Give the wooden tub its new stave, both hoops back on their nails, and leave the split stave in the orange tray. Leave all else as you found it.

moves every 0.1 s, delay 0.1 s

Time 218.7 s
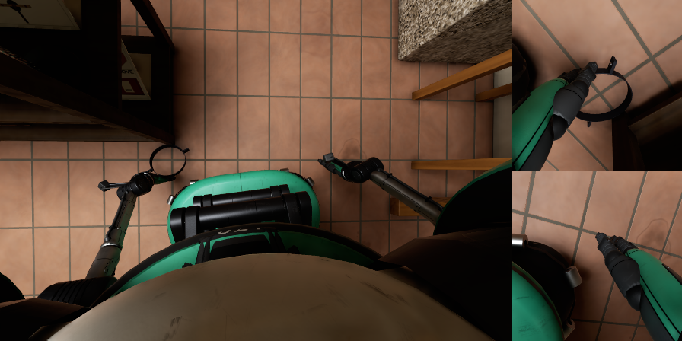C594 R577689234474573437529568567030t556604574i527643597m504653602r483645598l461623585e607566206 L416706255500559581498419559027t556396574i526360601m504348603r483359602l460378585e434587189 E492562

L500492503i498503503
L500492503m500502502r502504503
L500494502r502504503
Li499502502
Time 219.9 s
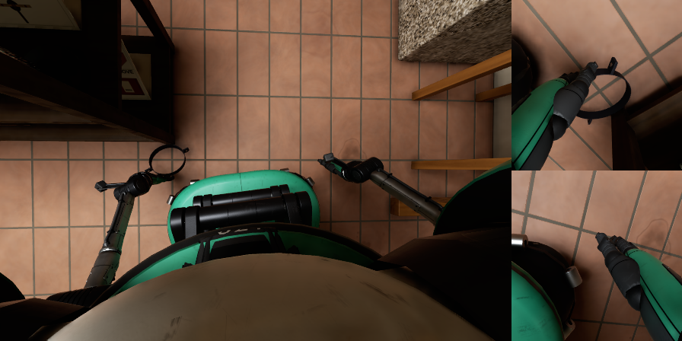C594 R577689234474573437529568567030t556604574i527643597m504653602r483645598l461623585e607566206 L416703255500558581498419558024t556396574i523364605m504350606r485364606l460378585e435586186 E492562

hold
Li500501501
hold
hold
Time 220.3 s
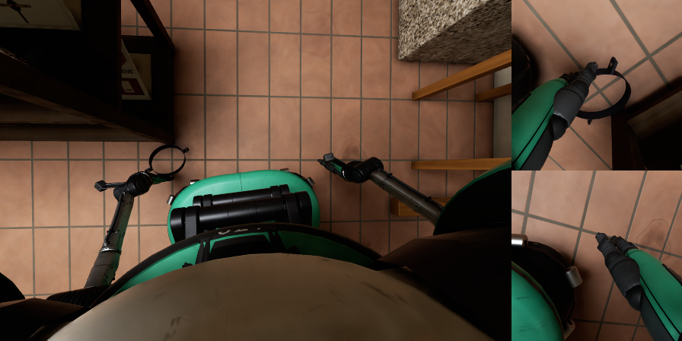C594 R577689234474573437529568567030t556604574i527643597m504653602r483645598l461623585e607566206 L416702255500559581498419559024t556396574i523364605m504350606r485364606l460378585e435586186 E492562

Li500508507m500508508r500508506
hold
Li500507505
Li499503503m501505504r501505503
Lr501503502
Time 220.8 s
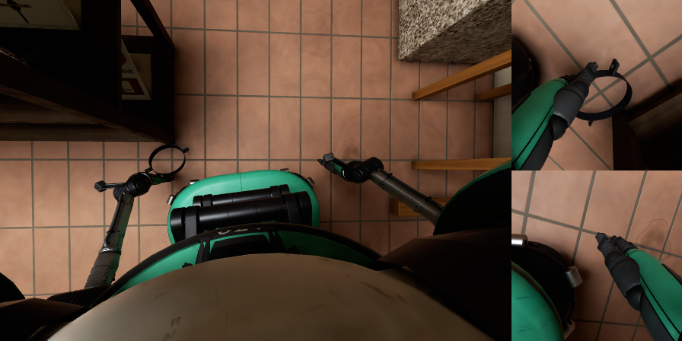C594 R576689234474573437529568567030t556604574i527643597m504653602r483645598l461623585e607566206 L416702255500560580498420560020t556396574i524368609m504353610r485368609l460378585e435586186 E492562

Li499501501
hold
hold
Li498503502
Li498502502
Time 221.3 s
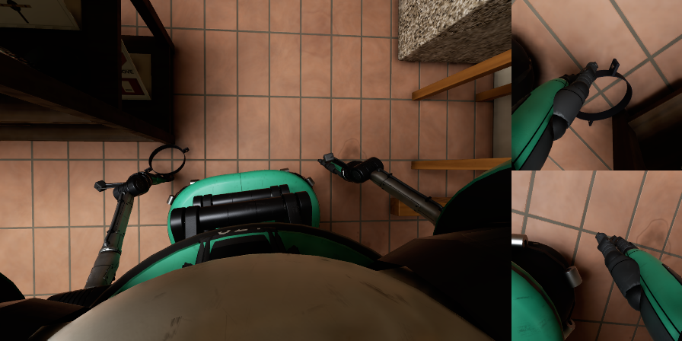C594 R577689234474573437529568567030t556604574i527643597m504653602r483645598l461623585e607566206 L416702255500560580498420560021t556396574i524368609m504353609r485368609l460378585e435586186 E492562

Lr501503502
hold
L500500505
hold
L500500504
hold
L501499502504500500500m501505504
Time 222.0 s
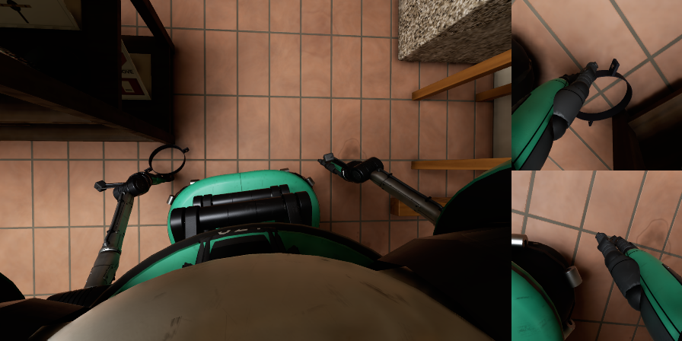C594 R576689234474573437529568567030t556604574i527643597m504653602r483645598l461623585e607566206 L416703255500560580498420560021t556396574i523368609m504353609r485368609l460378585e435586186 E492562

L501499501
L500499501i498502502r502502502
L500499500503500501500r501503502
L500499499r501503502
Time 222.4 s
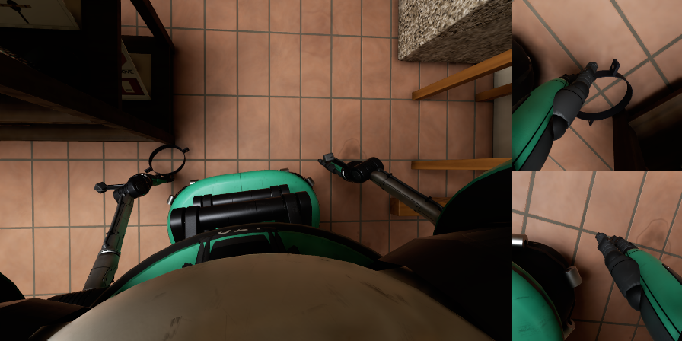C594 R577689234474573437529568567030t556604574i527643597m504653602r483645598l461623585e607566206 L416702254500558581498419558020t556396574i523368609m505354610r486369610l460378585e434586185 E492562

L501499499503500500500r501504503
Li499500500m500502502
L500500501r501503502
Lm500502502r501503502
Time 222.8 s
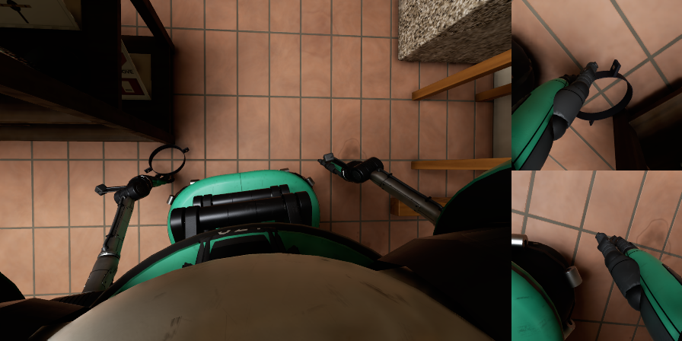C594 R577689234474573437529568567030t556604574i527643597m504653602r483645598l461623585e607566206 L417702253500557582498418557019t556396574i522370610m505356611r486371611l460378585e434585184 E492562

Li500501501m500504503
Li500503502m501505504
Li500504503r500503502
hold
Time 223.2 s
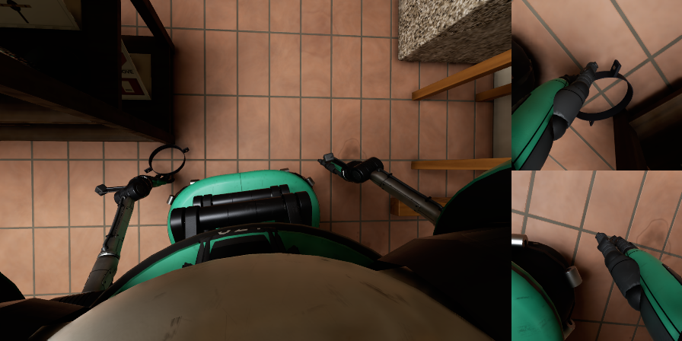C594 R577689234474573437529568567030t556604574i527643597m504653602r483645598l461623585e607566206 L416702253500557582498418557018t556396574i522371611m505357612r487372612l460378585e434585184 E492562

L500500503501500500500m500503503r500503502
L500501504500500500500
L500502506498500500500
L499503508496500500500m500503503r500503502
L500505509495500500500
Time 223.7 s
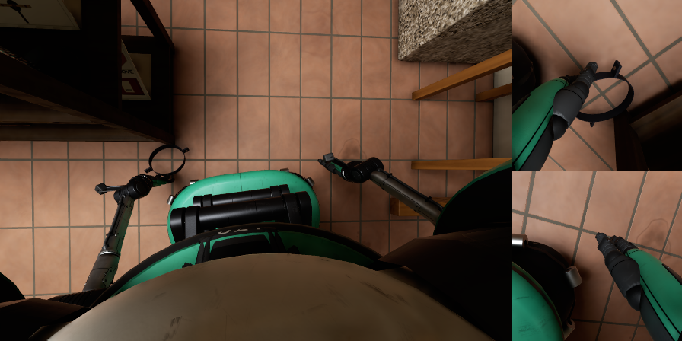C594 R577689234474573437529568567030t556604574i527643597m504653602r483645598l461623585e607566206 L416703253500559580498420559017t556396574i522371612m505357613r487372612l460378585e435586185 E492562

L500506509495500500500m500504502
L500506510495499501500m500504502
L500506510495499501500i499503502
L501506511495500500500
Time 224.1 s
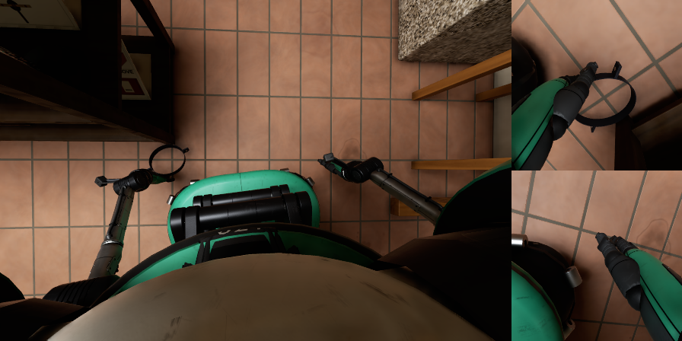C594 R576689234474573437529568567030t556604574i527643597m504653602r483645598l461623585e607566206 L416705255500567574498426567017t556396574i522371611m505358613r486371612l460378585e436588190 E492562

L500506511495500500500m500502502r501505503
L499506511496500500500i500505503
L500506510497499500500i500505504
L500504510498499501500m501504503
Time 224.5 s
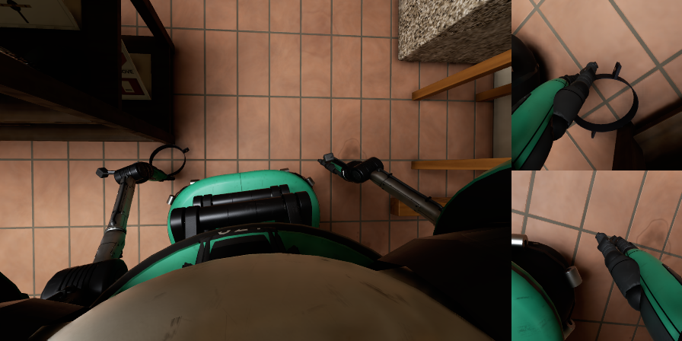C594 R576689234474573437529568567030t556604574i527643597m504653602r483645598l461623585e607566206 L416708256501575566498434575018t556396574i522370610m505358613r486370611l460378585e437590196 E492562

L500503509m501505504r500507504
L499501508502500501500
L499501508503500500500r500507505
L500500508
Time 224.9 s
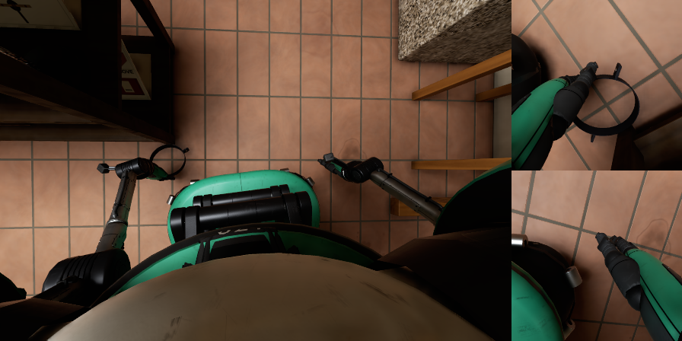C594 R576689234474573437529568567030t556604574i527643597m504653602r483645598l461623585e607566206 L416710256500579562498438579017t556396574i522369610m505359614r486370610l460378585e437590199 E492562

Li500506504
hold
Li500511507m499508505r500513508
Li500511508m499509506r500514508
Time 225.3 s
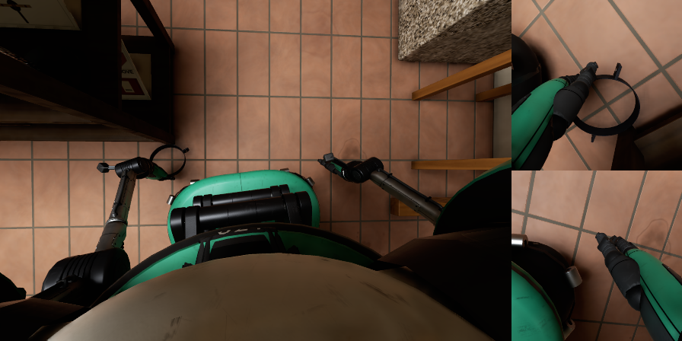C594 R576689234474573437529568567030t556604574i527643597m504653602r483645598l461623585e607566206 L416710256500579561498439579017t556396574i522370610m505359614r486370611l460378585e437591199 E492562

Li500514508
Li502514508
Li503513508
Li502512507m500504503r501509505
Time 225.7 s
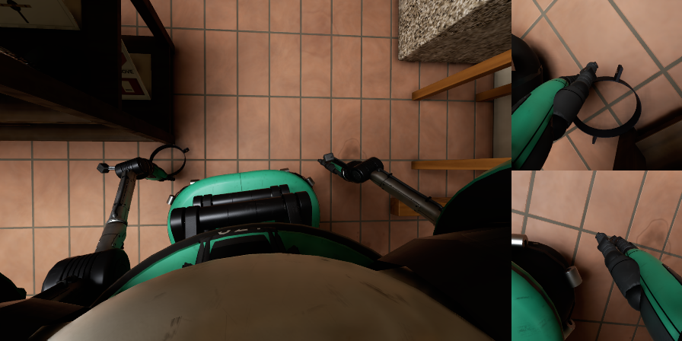C594 R576689234474573437529568567030t556604574i527643597m504653602r483645598l461623585e607566206 L417710255501580560498440580013t556396574i522374613m504363616r486374613l460378585e437590199 E492562

hold
Li500512507
Lm500504502
hold
Li499512507m501504502
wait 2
Lm501503502
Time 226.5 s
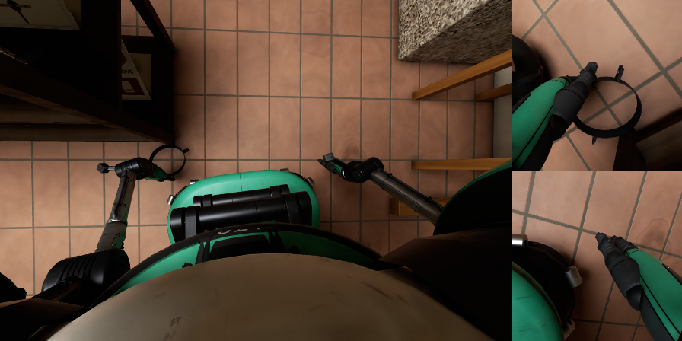C594 R576689234474573437529568567030t556604574i527643597m504653602r483645598l461623585e607566206 L416710255500580560498440580013t556396574i523374614m505363616r487374614l460378585e437590199 E492562

L500501511505499500500
L500502510504499500500i499512507
L500503509503500500500i498512507m501504503
L500504507502500501500
L500504506502500501500m501505503
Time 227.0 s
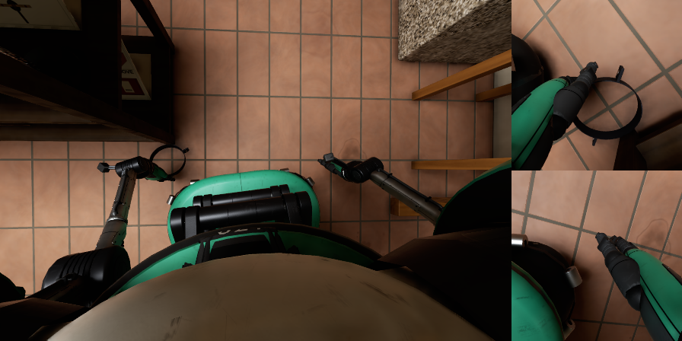C594 R576689234474573437529568567030t556604574i527643597m504653602r483645598l461623585e607566206 L416710255501581559498441581012t556396574i523375614m506364617r487375614l460378585e436591200 E492562

L500504506501500500500
L500504506501500500500m502504502
L500504505501499500500r501507504
L501503504501499500500i498509505m501504502r501508504
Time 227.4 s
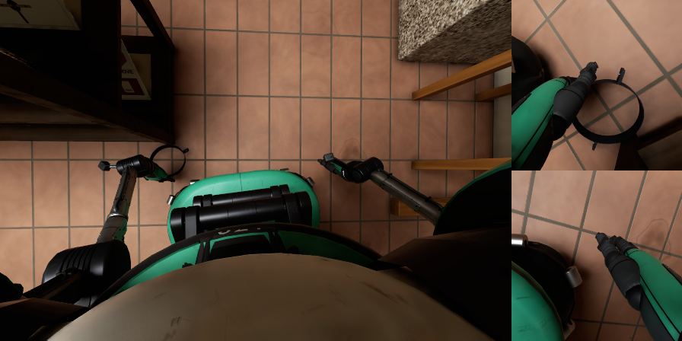C594 R576689234474573437529568567030t556604574i527643597m504653602r483645598l461623585e607566206 L416712254500583555498445583010t556396574i523377616m506367619r487377615l460378585e436591203 E492562

L500502505501500500500r501509504
L500502505r501509504
Li498508504m501503501r502509504
Li498508504m501503501r502508504
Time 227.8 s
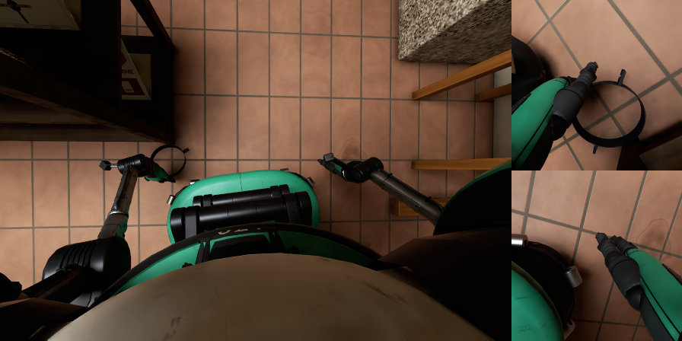C594 R576689234474573437529568567030t556604574i527643597m504653602r483645598l461623585e607566206 L416713254500584554498446584008t556396574i522379617m507369620r487379617l460378585e436591204 E492562

Li498509504m501503501
Lr502507503
hold
Lm500503501
Li497508504
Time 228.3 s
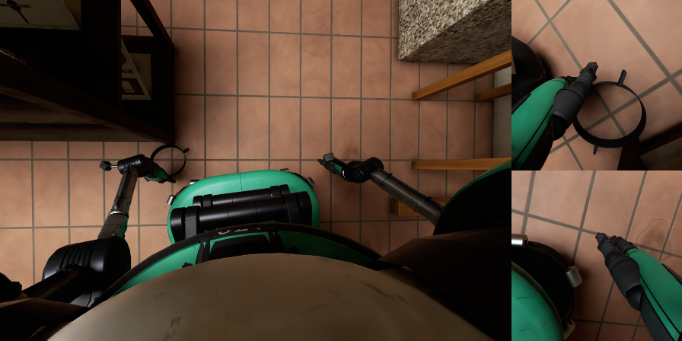C594 R576689234474573437529568567030t556604574i527643597m504653602r483645598l461623585e607566206 L417713253501584554498446584006t556396574i522380617m508371620r487381617l460378585e436591204 E492562

L500501506502500500500r503506503
L500501505501500500500i497509504
L500502504500500500500m499502501r503507503
L500502503500499501500r503508503
L500502502500499501500m499508503
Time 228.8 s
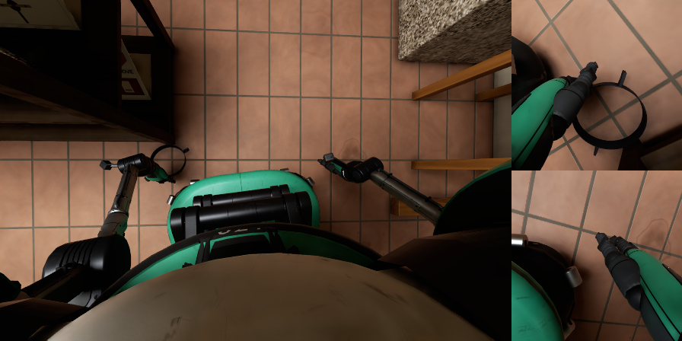C594 R577689234474573437529568567030t556604574i527643597m504653602r483645598l461623585e607566206 L417714253501585552498448585004t556396574i521381618m508372620r488381618l460378585e436592205 E492562

L500502502499500500500i498508504r502507503
L500502501499500500500i498510504r502507503
L500502501499500500500i498511504m499505502r502507503
L501502500499500500500i498511504m499505502
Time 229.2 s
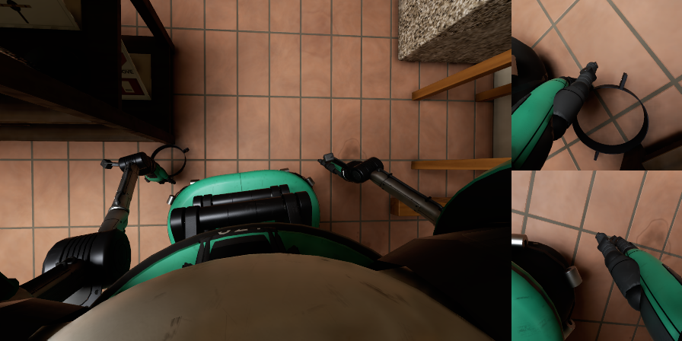C594 R577689234474573437529568567030t556604574i527643597m504653602r483645598l461623585e607566206 L417715252500587549498451587000t556396574i521385620m507378622r489385619l460378585e436592207 E492562

L501502501499500500500i498511504m499505501r502506502
L500502500499500500500i498512504m500505501r502506502
L500502500498500500500i499512504m500504501
L500502501498500500500i499512503r501505502
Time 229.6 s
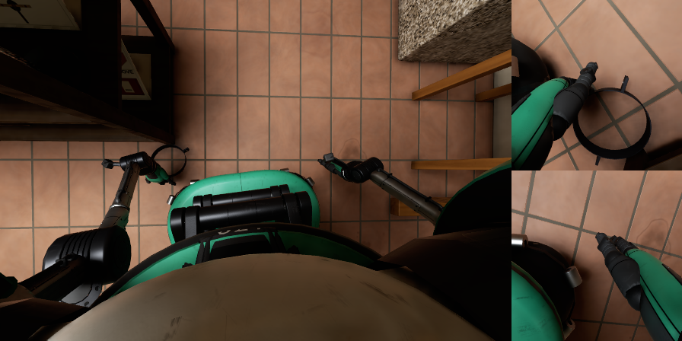C594 R577689234474573437529568567030t556604574i527643597m504653602r483645598l461623585e607566206 L417715251500589546498454589000t556396574i519391622m506384624r491390621l460378585e436592209 E492562

L501503500498500500500i499512503r501505501
L501503500499500500500i499513503r501505501
L501502500499500500500i499512503r501504501
L500502500498500500500i499512503r501504501
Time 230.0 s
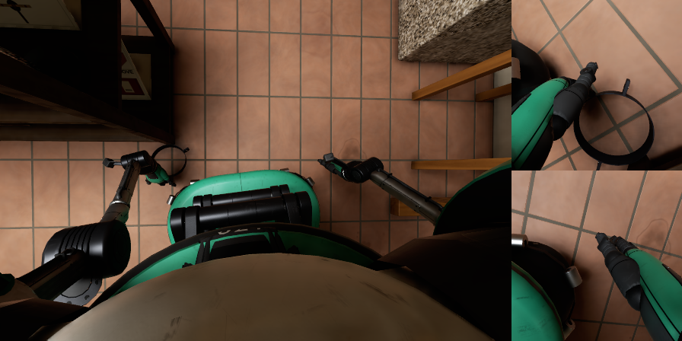C594 R577689234474573437529568567030t556604574i527643597m504653602r483645598l461623585e607566206 L417717250500591542498458591000t556396574i519396624m506386625r492395623l460378585e436592212 E492562

L500502500498500500500i503509502r499511502
L500502500
L500502501499500500500i503509502r499509501
Li500509502r500507501
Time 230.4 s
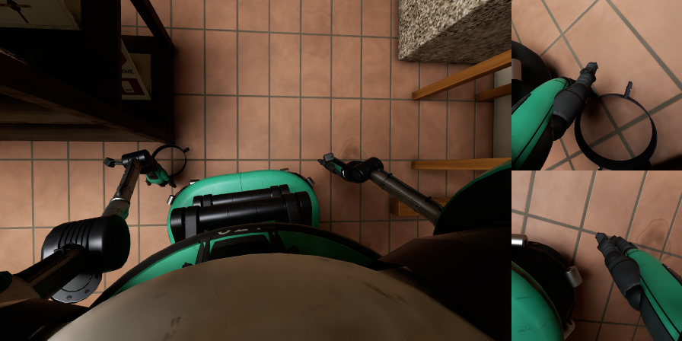C594 R577689234474573437529568567030t556604574i527643597m504653602r483645598l461623585e607566206 L417717248500592539498461592000t556396574i520401625m506386625r492402624l460378585e436592214 E492562

Li500510501r500508501
Li500511501r500508501
Li500511501r500509501
hold
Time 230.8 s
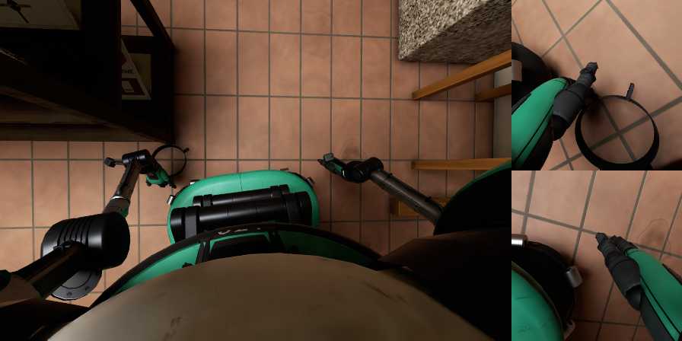C594 R577689234474573437529568567030t556604574i527643597m504653602r483645598l461623585e607566206 L417718248500593538498462593000t556396574i521405626m506386625r492405625l460378585e436592215 E492562

Li500504500m498508501r495500498
Li500510501m498516503r495506500
Lm498516503
Li500512501m498516501r499506501
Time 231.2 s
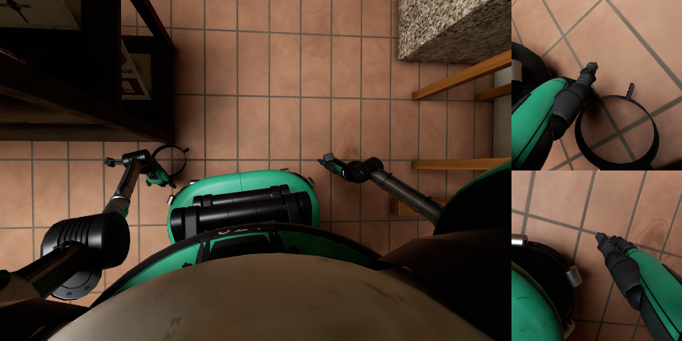C594 R577689234474573437529568567030t556604574i527643597m504653602r483645598l461623585e607566206 L417718248500593538498463593000t556396574i521405626m504397627r488406624l460378585e436592215 E492562

Lm499516500r499504500
Lm498516500
Li499508501m498516499r498503499
Lm498516499
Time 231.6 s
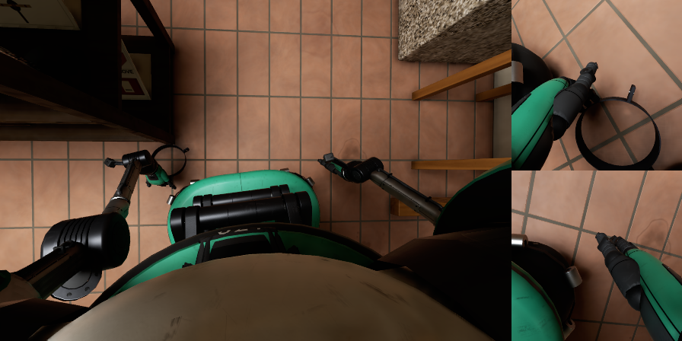C594 R576689234474573437529568567030t556604574i527643597m504653602r483645598l461623585e607566206 L417718247500593537498463593000t556396574i521409626m502406627r487410624l460378585e435592215 E492562

Lm499516499
Li500506500m500515499r497503500
L500500508i500506500r497503500
Li500507500m501514499
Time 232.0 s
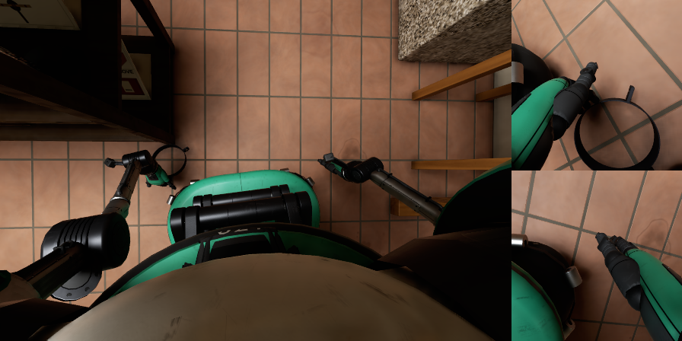C594 R576689234474573437529568567030t556604574i527643597m504653602r483645598l461623585e607566206 L417718247501593536498464593000t556396574i520410626m500408627r484413623l460378585e435592215 E492562

Lr499503499
Lr499503499
Li500506500r498503499
L500500508r498503499
L500501507502499500500i499506500r498503499
L499502506r499503499
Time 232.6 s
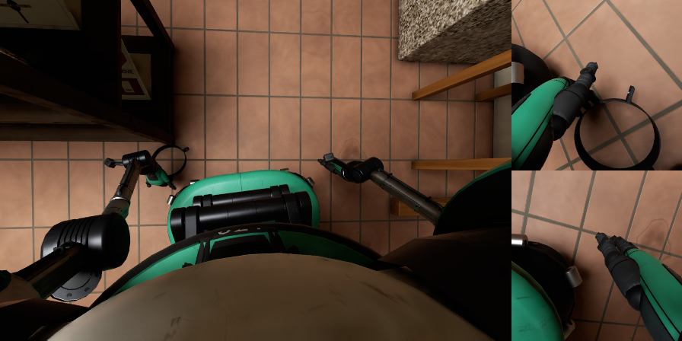C594 R576689234474573437529568567030t556604574i527643597m504653602r483645598l461623585e607566206 L417718246501593536499464593000t556396574i520412626m500409626r481416622l460378585e436592214 E492562

L499503505501499500500r499503499
L499502504500500500500
L499502503500500500500i500505500r499502499
L499502502500500500500r499503499
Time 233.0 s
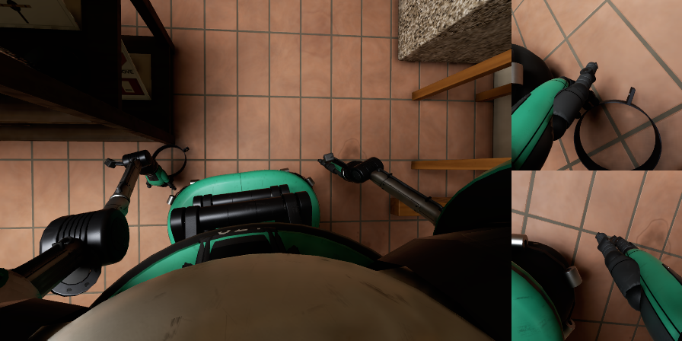C594 R577689234474573437529568567030t556604574i527643597m504653602r483645598l461623585e607566206 L417719246501594535498465594000t556396574i519413626m500411627r479419621l460378585e435592217 E492562

L498502501500499500500i500504500r499503499
L498502500499500501500m501510499
L499502499499500501500i499503500m501511499
L499502498498500500500i499503499m501511498
